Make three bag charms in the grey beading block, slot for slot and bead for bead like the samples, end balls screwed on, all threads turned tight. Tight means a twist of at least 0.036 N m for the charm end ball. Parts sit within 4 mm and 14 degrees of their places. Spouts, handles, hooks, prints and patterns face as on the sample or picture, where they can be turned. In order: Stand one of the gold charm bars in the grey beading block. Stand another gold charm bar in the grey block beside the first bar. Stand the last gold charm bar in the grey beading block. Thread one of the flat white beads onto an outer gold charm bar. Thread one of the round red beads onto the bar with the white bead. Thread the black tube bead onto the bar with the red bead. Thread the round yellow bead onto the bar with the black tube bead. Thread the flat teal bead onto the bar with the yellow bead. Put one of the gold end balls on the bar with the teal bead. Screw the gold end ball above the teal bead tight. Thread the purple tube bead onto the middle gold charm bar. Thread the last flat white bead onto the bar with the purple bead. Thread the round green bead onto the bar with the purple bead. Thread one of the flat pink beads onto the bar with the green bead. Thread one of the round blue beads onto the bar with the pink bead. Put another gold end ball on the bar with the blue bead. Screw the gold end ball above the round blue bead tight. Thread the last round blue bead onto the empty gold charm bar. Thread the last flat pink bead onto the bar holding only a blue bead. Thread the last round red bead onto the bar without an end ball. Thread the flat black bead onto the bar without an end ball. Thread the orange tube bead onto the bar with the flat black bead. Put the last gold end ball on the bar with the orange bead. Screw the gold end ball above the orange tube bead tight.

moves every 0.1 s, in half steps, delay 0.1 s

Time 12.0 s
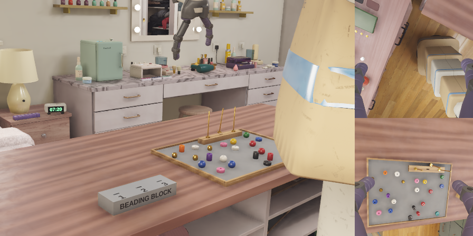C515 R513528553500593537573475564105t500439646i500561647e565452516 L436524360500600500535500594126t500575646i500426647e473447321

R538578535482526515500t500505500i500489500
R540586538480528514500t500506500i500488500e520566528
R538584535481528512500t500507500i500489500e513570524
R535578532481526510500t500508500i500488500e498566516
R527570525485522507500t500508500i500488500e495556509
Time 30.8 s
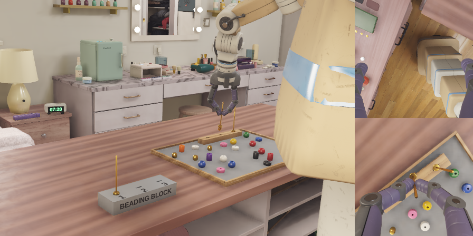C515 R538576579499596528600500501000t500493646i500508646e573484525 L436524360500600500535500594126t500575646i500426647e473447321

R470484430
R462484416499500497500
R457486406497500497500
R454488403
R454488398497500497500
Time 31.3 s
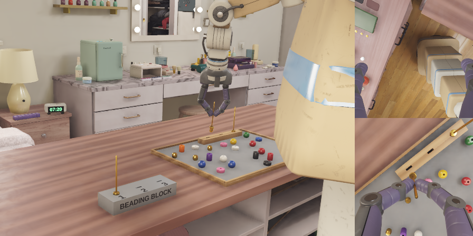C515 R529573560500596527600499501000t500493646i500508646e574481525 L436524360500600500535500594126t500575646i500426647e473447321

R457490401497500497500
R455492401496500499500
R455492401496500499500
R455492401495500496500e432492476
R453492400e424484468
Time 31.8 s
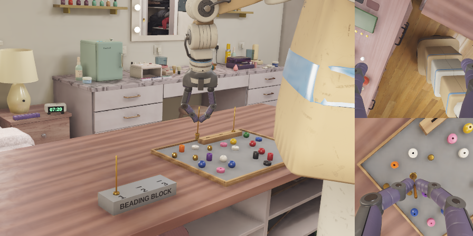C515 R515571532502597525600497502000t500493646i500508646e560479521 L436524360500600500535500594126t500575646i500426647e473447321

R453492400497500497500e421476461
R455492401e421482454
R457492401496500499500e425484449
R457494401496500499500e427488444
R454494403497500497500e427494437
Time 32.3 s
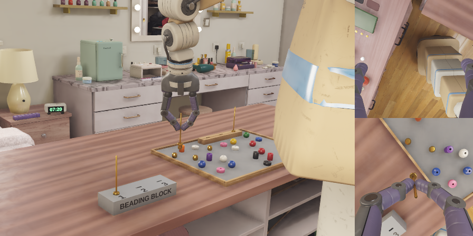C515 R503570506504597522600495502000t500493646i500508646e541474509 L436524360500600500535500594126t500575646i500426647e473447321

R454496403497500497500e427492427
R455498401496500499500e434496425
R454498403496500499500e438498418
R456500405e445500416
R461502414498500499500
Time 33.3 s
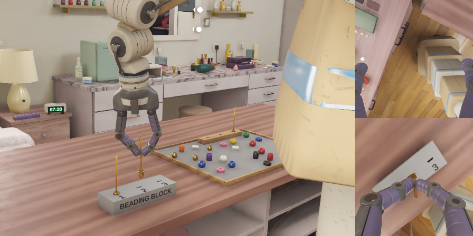C515 R483573465507598520600492502000t500493646i500508646e518476476 L436524360500600500535500594126t500575646i500426647e473447321

R500508494
hold
hold
hold
hold
hold
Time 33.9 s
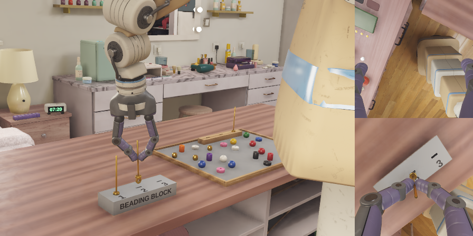C515 R482574464507598520600493502000t500493646i500508646e517478473 L436524360500600500535500594126t500575646i500426647e473447321

R505498504
hold
R505498504
hold
hold
hold
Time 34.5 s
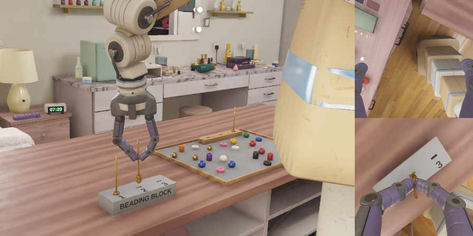C515 R482575464507598520600493502000t500493646i500508646e517478474 L436524360500600500535500594126t500575646i500426647e473447321

R504500499497500503500
R506502500496500505500
R508504501496500505500
R506506502
R506506502499500504500
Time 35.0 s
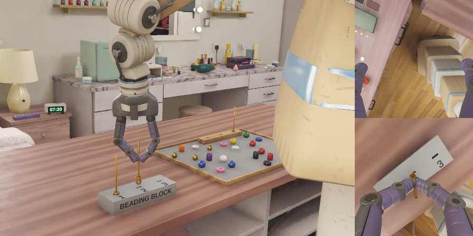C515 R483576464504598517600495502000t500493646i500508646e518478477 L436524360500600500535500594126t500575646i500426647e473447321

R504506501499500502500
R504506499
R504504499
hold
hold
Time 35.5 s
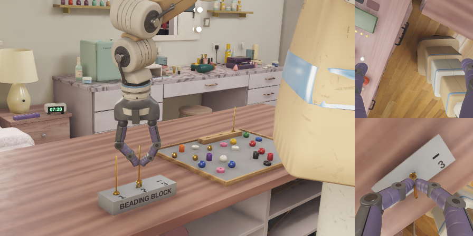C515 R483578464503598517600496502000t500493646i500508646e518479478 L436524360500600500535500594126t500575646i500426647e473447321

R502500501
R502504501
R504508499
R504508499
R504506501
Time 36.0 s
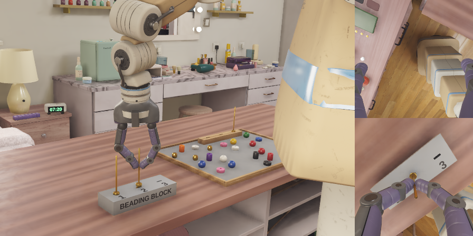C515 R483580464504598517600496502000t500493646i500508646e518481477 L436524360500600500535500594126t500575646i500426647e473447321

R502504501
hold
hold
hold
Rt500503499i500496499
Rt500501500i500499500
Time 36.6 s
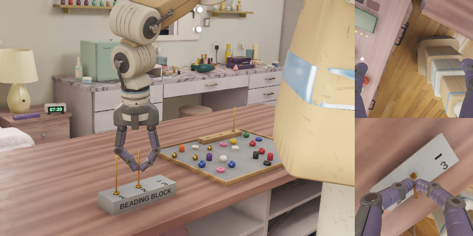C515 R483580464503598517600496502000t500493646i500508646e518481477 L436524360500600500535500594126t500575646i500426647e473447321

Rt500498500i500502500
Rt500496500i500504500
Rt500491500i500508500
Rt500492500
Ri500504500
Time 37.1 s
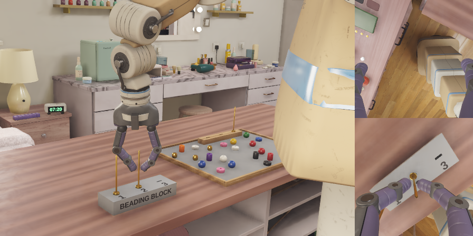C515 R482580464503598517600496502014t500485646i500515647e518481477 L436524360500600500535500594126t500575646i500426647e473447321

hold
R506494502
R510488508
R517484523
R528482540
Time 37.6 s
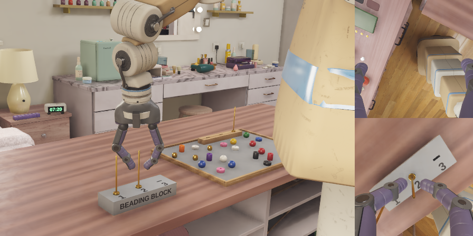C515 R484579466503598517600496502017t500483646i500516647e519480480 L436524360500600500535500594126t500575646i500426647e473447321

R538482560500502500500
R549486577502504501500
R557488591502508501500
R560490594503510499500e551484572
R560492594503510499500e550488561
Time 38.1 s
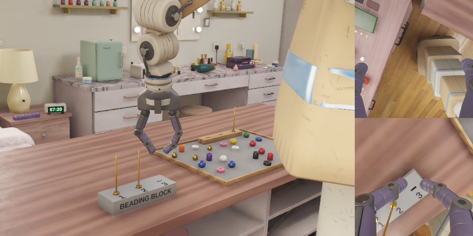C515 R495576484503598518600497498017t500483646i500516647e527476495 L436524360500600500535500594126t500575646i500426647e473447321

R558492593504508499500e555486558
R561494596504510499500
R560494594503510499500e567502556
R560496594503510499500e570512553
R558496593504510499500
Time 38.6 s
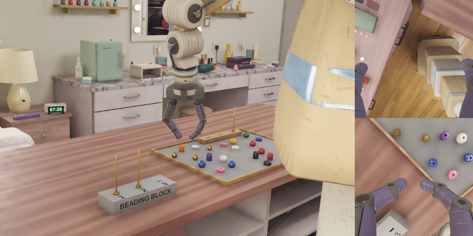C515 R511575512506598520599497488017t500483646i500516647e548475514 L436524360500600500535500594126t500575646i500426647e473447321

R557498595504508501500
R558498593504508501500e567514533
R556498593504510499500e561516526
R557498591504510499500
R554500592506510502500e550516516
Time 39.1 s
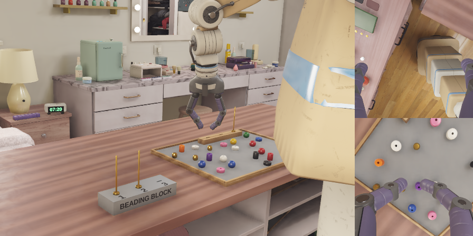C515 R525575536507597522598497481017t500483646i500516647e563477522 L436524360500600500535500594126t500575646i500426647e473447321

R554502592506510502500e545516512
R553502594504508499500e533520508 Le499502508
R553502594504508499500e521522506
R550506590506510502500
R550508592506510502500
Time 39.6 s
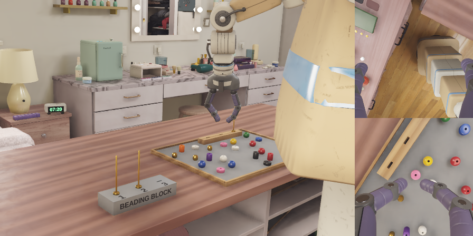C515 R541577564508597524596499471017t500483646i500516647e576482525 L436524360500600500535500594126t500575646i500426647e473447321

R542510583504508501500
R535512574
R529510561504502499500
R522508546
R515506535
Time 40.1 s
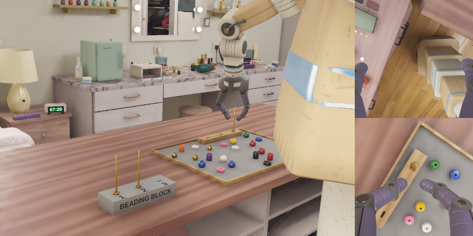C515 R549580582509596525594499467017t500483646i500516647e571487524 L436524360500600500535500594126t500575646i500426647e473447321

R510502520
R504500508
hold
hold
R502494494
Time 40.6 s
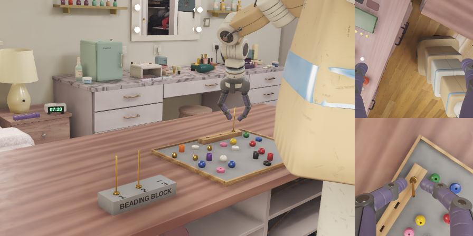C515 R551582587509596526594500467017t500483646i500516647e565493522 L436524360500600500535500594126t500575646i500426647e473447321

hold
hold
hold
R502494494
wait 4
R503496492
R503496491
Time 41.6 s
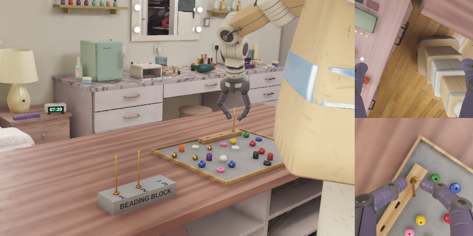C515 R550582587509596526594500467017t500483646i500516647e565492522 L436524360500600500535500594126t500575646i500426647e473447321

R502496490
hold
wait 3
Rt500505500i500495500
hold
Rt500505500i500495500
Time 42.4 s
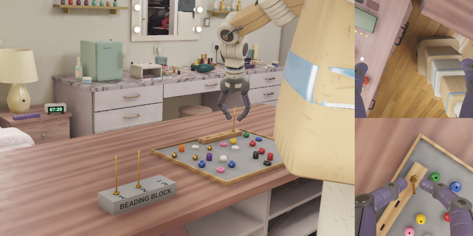C515 R550582587509596526594500467015t500483646i500516647e566492522 L436524360500600500535500594126t500575646i500426647e473447321

Rt500505500i500495500
Rt500505500i500495500
Rt500505500i500495500
R503494492t500505500i500495500
R503486492t500503499i500495498
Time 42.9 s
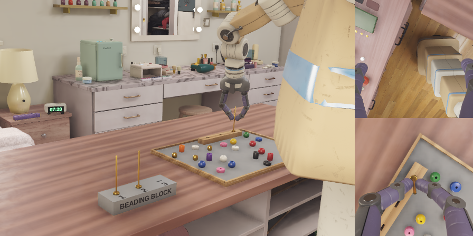C515 R550582587509596526594500467001t500491646i500509647e566492522 L436524360500600500535500594126t500575646i500426647e473447321

R503476492t500505497i500490495
R500468494t500506496i500489494
R498466487t500508496i500489495
R492472469
R482480451t500507498i500491497
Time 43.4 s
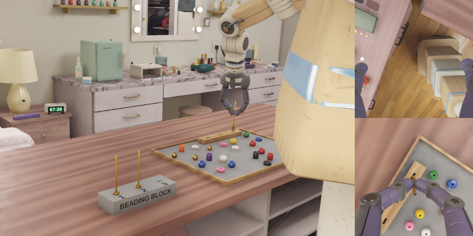C515 R550576585509596526594500467000t500492646i500507646e571485524 L436524360500600500535500594126t500575646i500426647e473447321

R470482430t500505499i500494498
R461482414t500504499
R454484403
R452488398t500505498i500492497
R451490395i500491496
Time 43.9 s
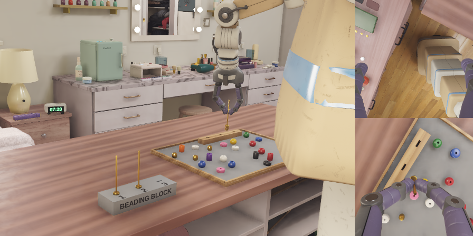C515 R540572565509596527595500467000t500492647i500508647e576481525 L436524360500600500535500594126t500575646i500426647e473447321

R451492395t500506497i500490496
R451492395t500507497
R451492393i500489495e442490485
R453494396t500507497e431478479 Le500498506
R453494396e421474471
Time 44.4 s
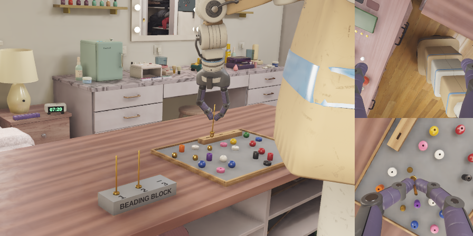C515 R528571541509596527595500467000t500493646i500508647e568480524 L436524360500600500535500594126t500575646i500426647e473446321

R454494398e419476464
R452492398e421480461
R452494398t500506497i500490496e416484450
R451494399t500504498i500493497e420486445
R454496398e419488435
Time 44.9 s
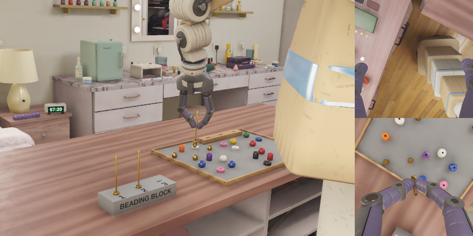C515 R514570514509596527595500467000t500493646i500508647e547474514 L436524360500600500535500594126t500575646i500426647e473446321

R454498398i500494497e423492430
R455500401e431492426
R454502405e436494419
R460504417
R465506426
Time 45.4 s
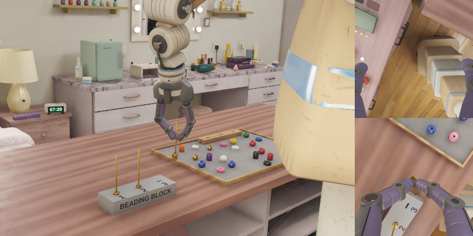C515 R500571485509596526594500467000t500492646i500508647e525471491 L436524360500600500535500594126t500575646i500426647e473446321

R474508442
R481512457
R490512475499498502500
R496510488
hold
